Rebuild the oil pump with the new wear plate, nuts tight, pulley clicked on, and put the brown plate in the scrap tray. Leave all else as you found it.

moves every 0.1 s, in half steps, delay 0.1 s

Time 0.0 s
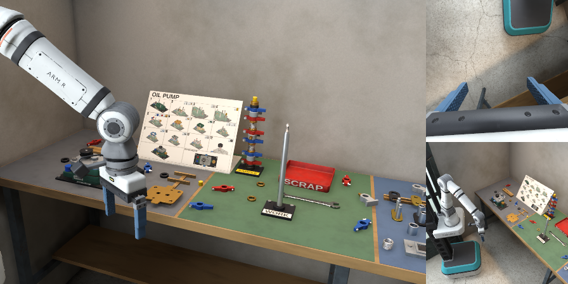C521 R455621430500600499432500573110e378508435

hold
B503500499
B511500498
B521500496
B531500493
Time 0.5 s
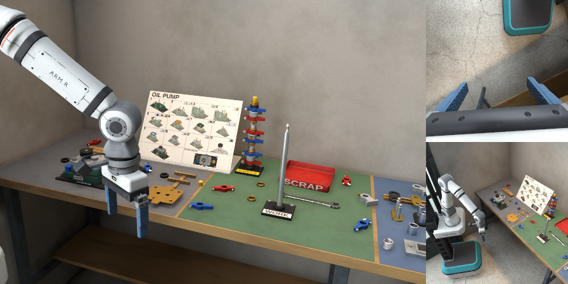C521 R457621432500600500432500573110e379508436

B539499489
B545499486
B548499486
B548499486
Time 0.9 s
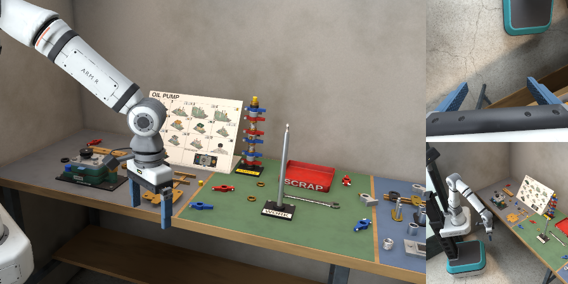C521 R469621442500600499433500574110e390508445

B544499486
B538499488
B530498491
B519498494
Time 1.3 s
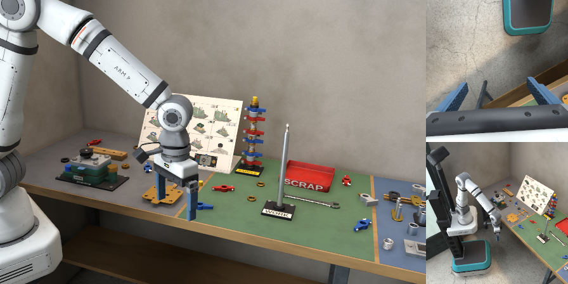C521 R482621450500600499435500576110e404508456

hold
hold
hold
hold
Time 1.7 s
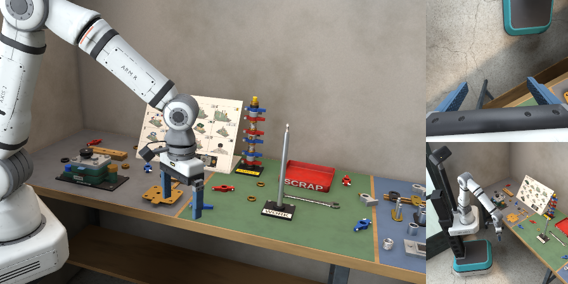C521 R484621451500600499436500576110e408508459

hold
hold
R488500514500494500460 B500500500
R477500533500484500460
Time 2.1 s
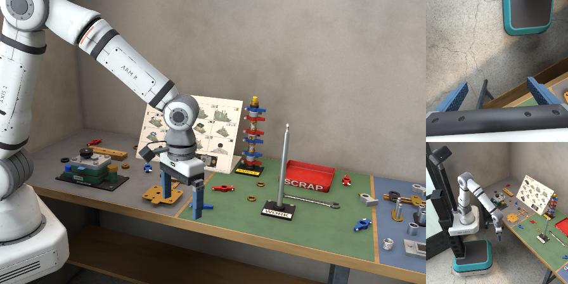C521 R484621451500600499435500576110e408508459

R459500555500474500460
R447502568500468500500
R442502576500464500466
R439502580500464500500
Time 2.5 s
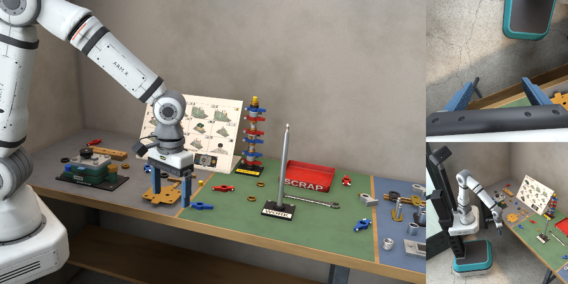C521 R475621463500600499422501563087e401506462

R438502581502462501500
R438502581502462501500
R438502581502462501500
R438502581500462500500
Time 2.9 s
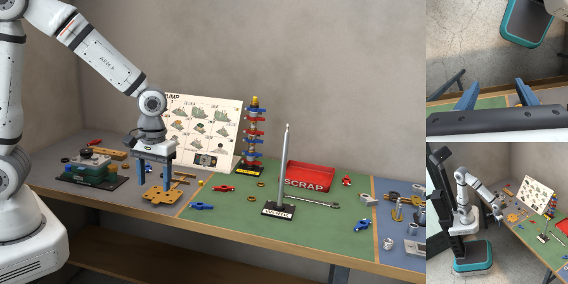C521 R463621480500600499408501540066e392504466

R438502581500462500500
R438502581502462501500
R440502582502462501500
R438502581502462501500
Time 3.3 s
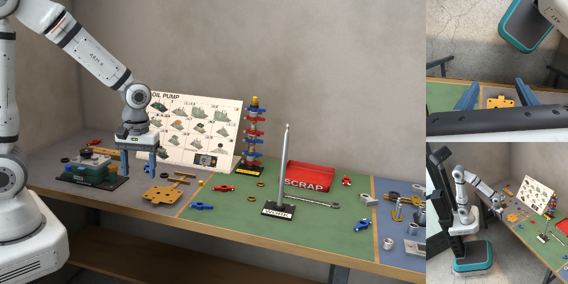C521 R450622496500600499401501513066e385503467

R438502581502462501500
R438502581502462501500
R440502582502462501500
R440502582502462501500
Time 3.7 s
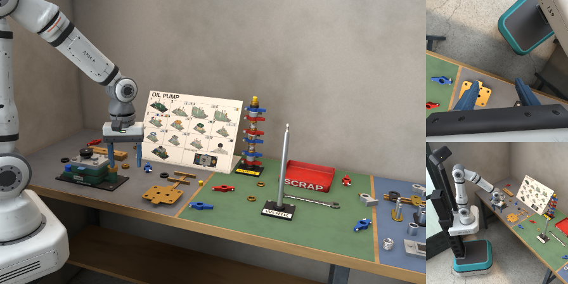C521 R437622513501600499401501486066e382503468

R439500584502462501500
R439500584500462500500
R439502584500462500500
R440502582502462501500
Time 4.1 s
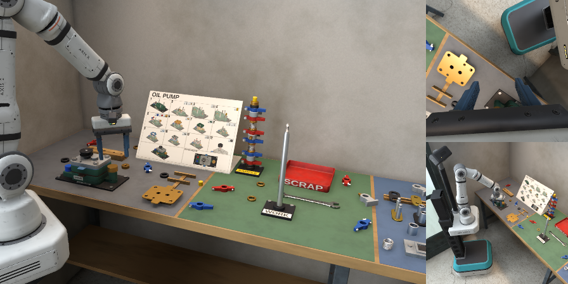C521 R425623530501600499409501460066e382504472

R440502582500462503500
R440500582500462503500
R439502584502460501500
R439502584502462501500
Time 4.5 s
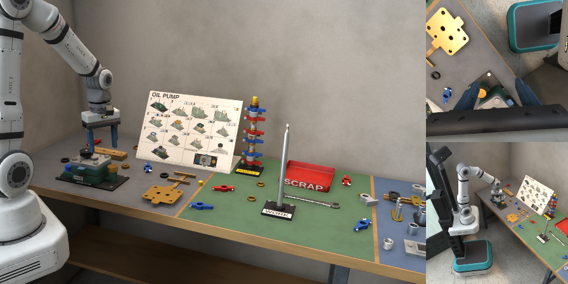C521 R412623547501600499423500436066e383505480

R439502584502462501500
R439502584500462500500
R440502582500462500500
R442500579502464501500
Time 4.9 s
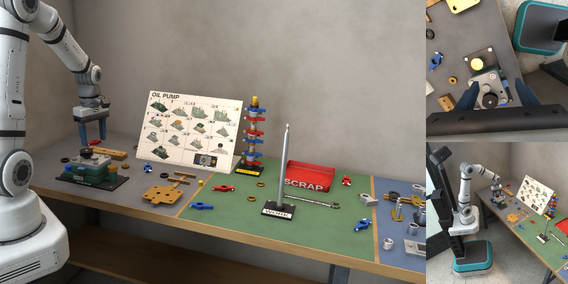C521 R400624564501600499443500418066e382507491

R449502569502468501500
R458504556502474501500
R471516538502482501500
R484524523502490501500
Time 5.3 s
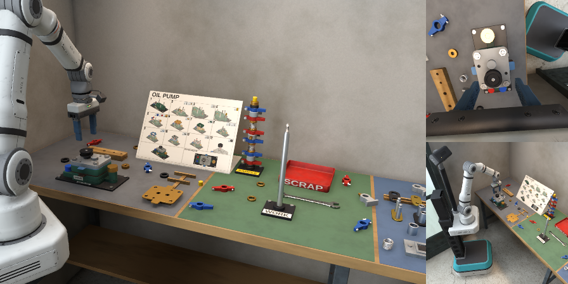C521 R390625578501600500462500407066e380511501

R493520510500496500500
R498508503500498500500
hold
R501498498
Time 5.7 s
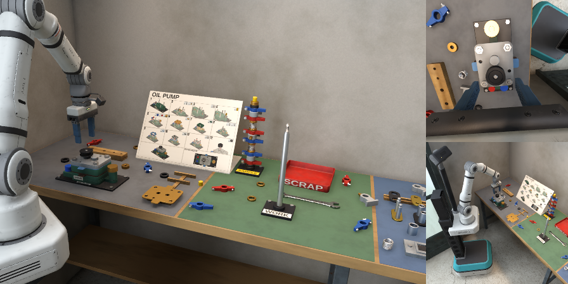C521 R388628580501600500465500406066e379513506

hold
hold
R497514505
R495532511500500503500
R496550509
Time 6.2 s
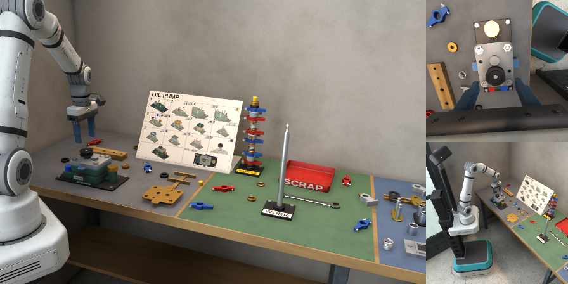C521 R388629580501600500465500406066e379513506

R499558504
R498556499
R500546500
R500526500
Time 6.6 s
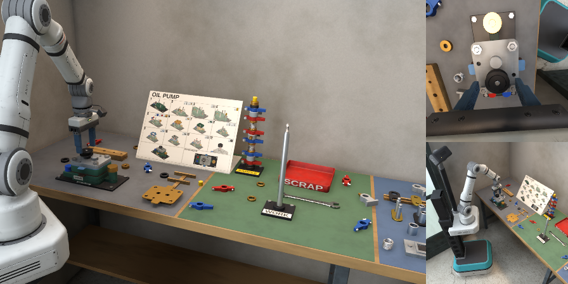C521 R388640581500600500465500406066e380517513

hold
hold
hold
R501500498500500500460
R501500498500500500460
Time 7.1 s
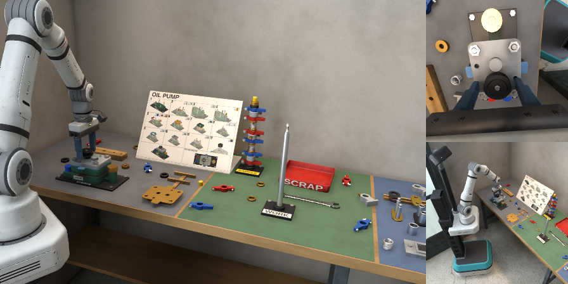C521 R388643581500600500465500406066e380518515

R500500500500500500460
R500500500500500500460
R500500500500500500460
R500500500500500500490
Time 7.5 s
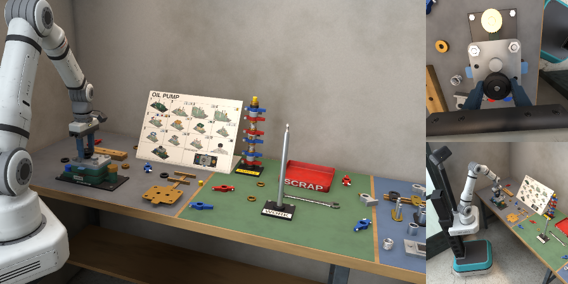C521 R388643581500600500465500406048e380518515

R500498500500500500490
R500490500500500500490
R500480500
R500472500
R500470497
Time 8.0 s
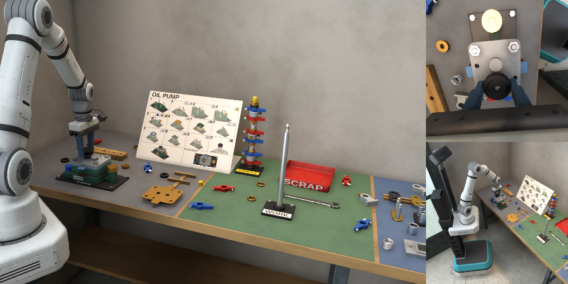C521 R388642581500600500465500406047e380517514

R500470500
R500470500
R500478500
hold
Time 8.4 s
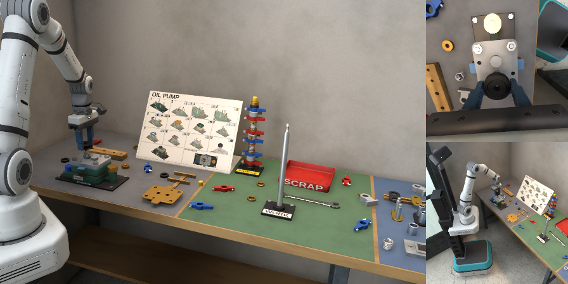C521 R388635581500600500465500406047e380515510

hold
hold
R517506493
R536512486
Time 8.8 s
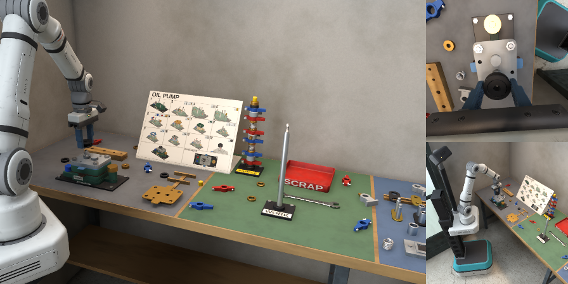C521 R388634581500600500465500406047e380515510

R561522479
R578528472
R589530467
R593530465
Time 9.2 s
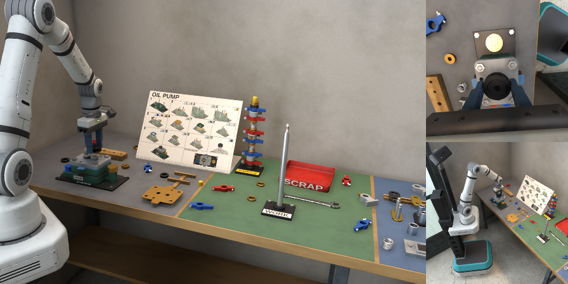C521 R399638577499600500465500406047e385515510

R595532466500500497500
R595534466
R589530467
R579530470
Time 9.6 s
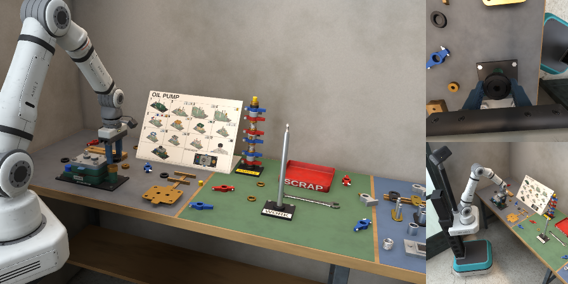C521 R418645570500600500465500406047e394517511

R562536478
R545546485
R526558491
R510564497
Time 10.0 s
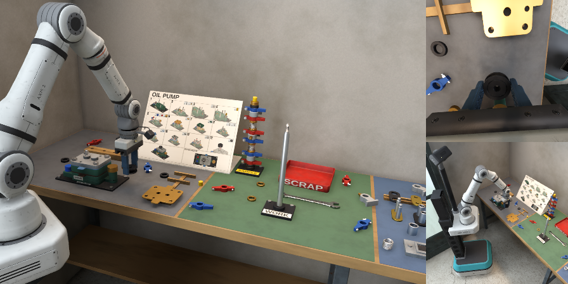C521 R432653565500600500465500406047e403521513

R501556498
R500542500
R500530500
R500524500
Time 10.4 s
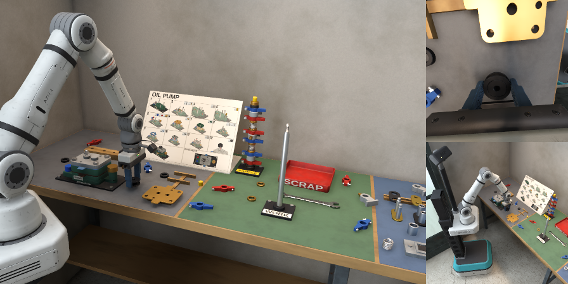C521 R433664564500600500466500406047e407527520

R499514502
hold
hold
R500504500500500500513
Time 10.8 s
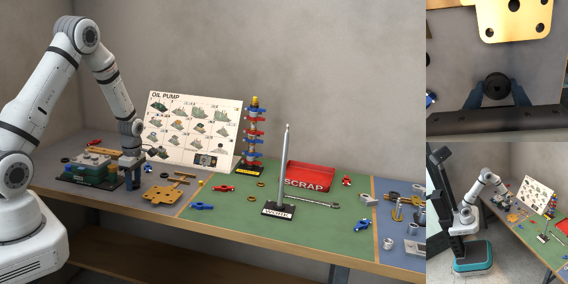C521 R433667564500600500466500406047e408529521

hold
hold
hold
R498502496
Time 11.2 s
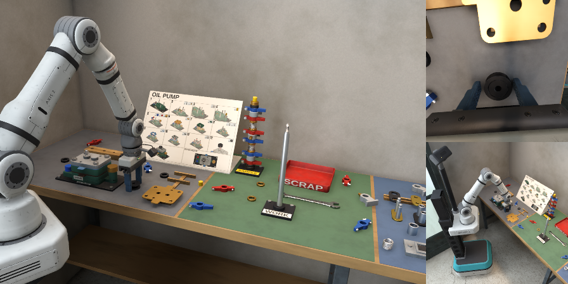C521 R433668565500600500466500406060e408529522

hold
R498492496
R498472496
R498446499
R500428500500502500500
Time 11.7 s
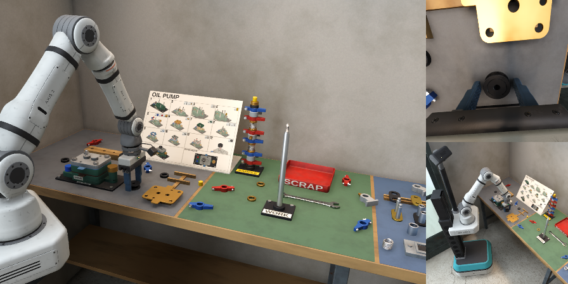C521 R433665564500600500466500406060e407528520

R494426501500516500500
R487436501500540500500
R477454501500568500500
R472472502499588502500
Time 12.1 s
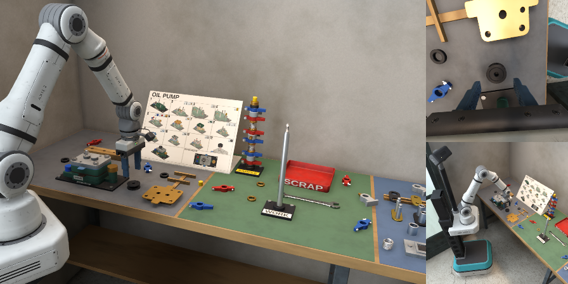C521 R432651564500600500454500411060e402520512

R466482503499600502500
R466484503500606500500
R466482503500606500500
R466482503502606501500
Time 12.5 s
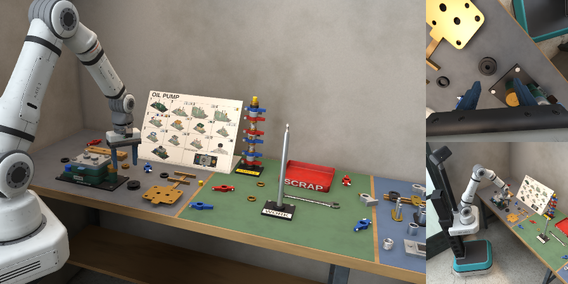C521 R425646565501600500408500460060e397517509

R466484503500608503500
R466484503499608502500
R467484502499606502500
R466482503500606500500
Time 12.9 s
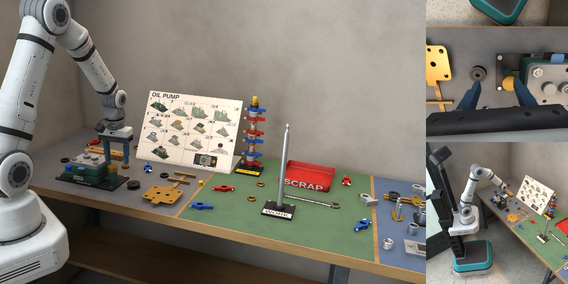C521 R418643566500600500406500535060e393515507

R467482502500606500500
R466484503500606500500
R466484503499608502500
R466482503500608503500
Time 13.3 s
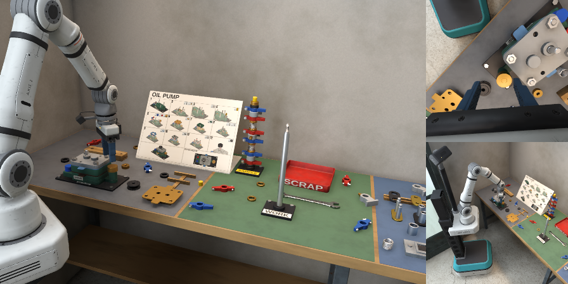C521 R412639566501600500455500590060e389513505

R466482503500608500500
R466484503500606500500
R469484503500600500500
R472486502500588500500
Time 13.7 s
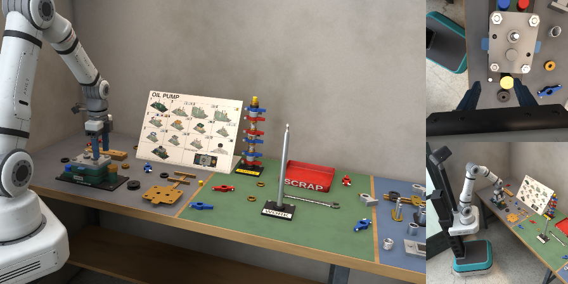C521 R404636567501600500530500595060e386512502

R480496501500570500500
R484514501500548503500
R493522500500526503500
R497514500500510500500
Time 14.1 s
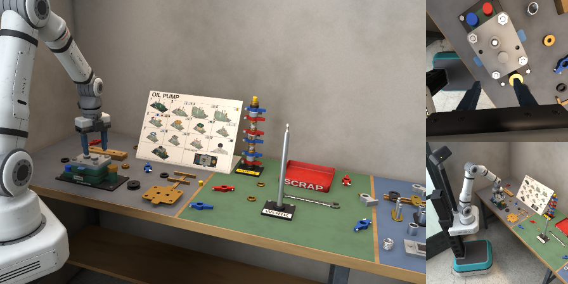C521 R400635567500600500573500568060e384511502

hold
hold
hold
R500500500500500500468
R500504500
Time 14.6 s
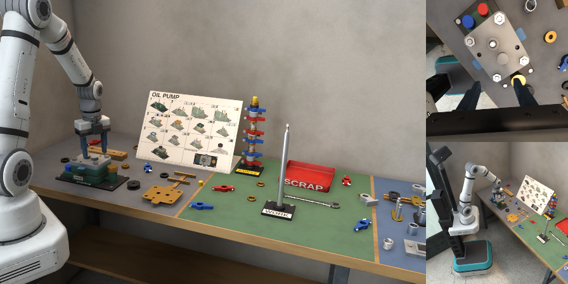C521 R400637567500600500576500565060e384512503

R500514500
R501524498
R501530498
R501530498
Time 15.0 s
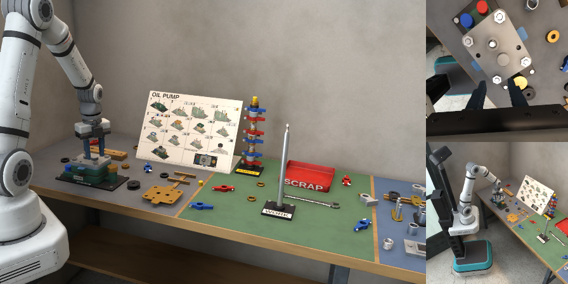C521 R400641567500600500576500565035e384513505

R500528500
R500524500
R500514500
R500506500
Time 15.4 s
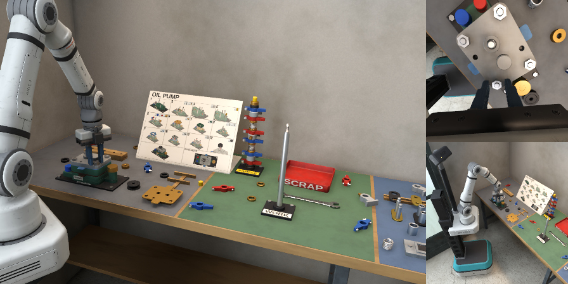C521 R400646567500600500576500565028e385515509

hold
hold
R500498500500500500472
hold
hold
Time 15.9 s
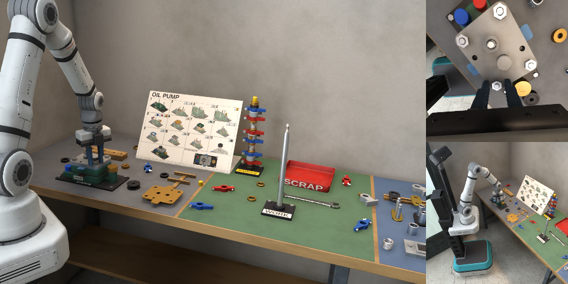C521 R400646567500600500576500565023e386515509

hold
R500500500
hold
R500500500500492500500
R500500500500452500500
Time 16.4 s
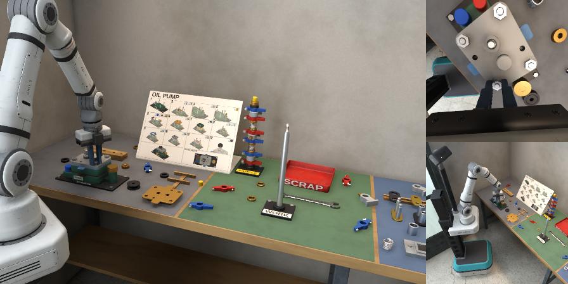C521 R400646567500600500576500565016e386515509

R500500500500408500500
R500500500500384500500
R500500500500380500500
R500500500500380500500
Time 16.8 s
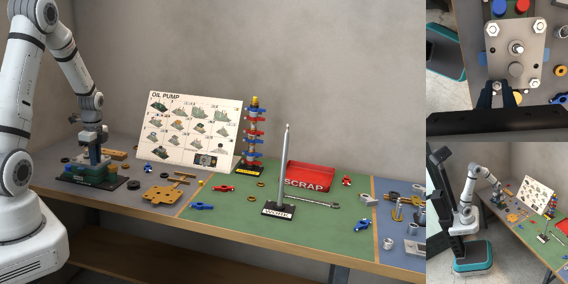C521 R400646567500600500522500598016e386515509

R500500500500380500500
R500500500500380500500
R500500500500380500500
R500500500500380500500
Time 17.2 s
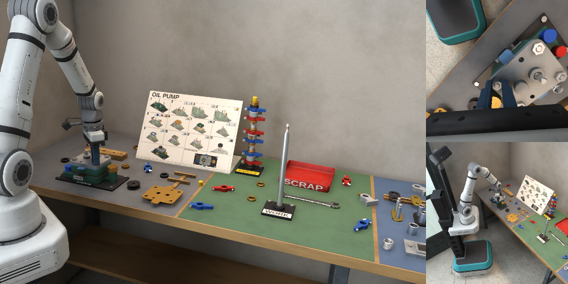C521 R400646567500600500441500581016e386515509

R501500498502380501500
R501500498502380501500
R501500498501380498500
R501500498501380498500
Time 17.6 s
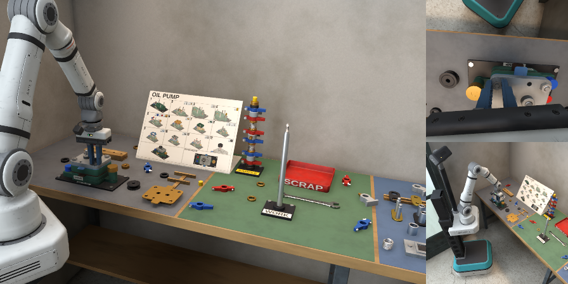C521 R400646567500600500400500508016e386515509

R501500498501378498500
R501500498501378498500
R501500498501380498500
R501500498501380498500
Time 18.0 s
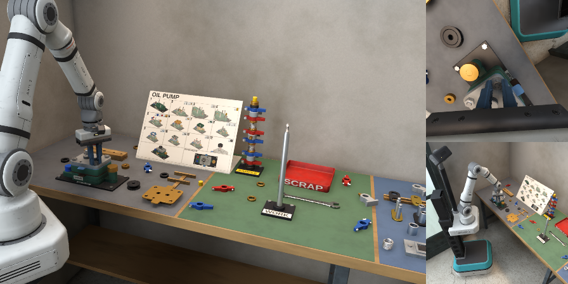C521 R399646567500600500429500430016e386515509

R501500498501380498500
R501500498501380498500
R503500500501380498500
R503500500501378498500
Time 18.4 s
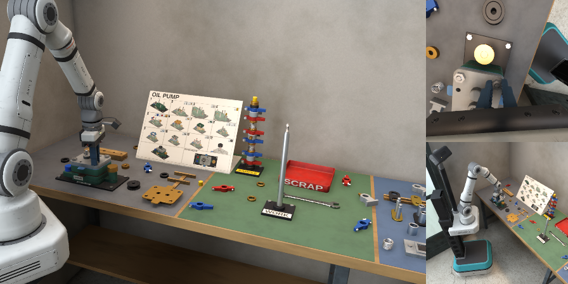C521 R399646567500600500506500400016e386515509

R503500500501378498500
R503500500501380498500
R502500501503388500500
R502500501503428500500
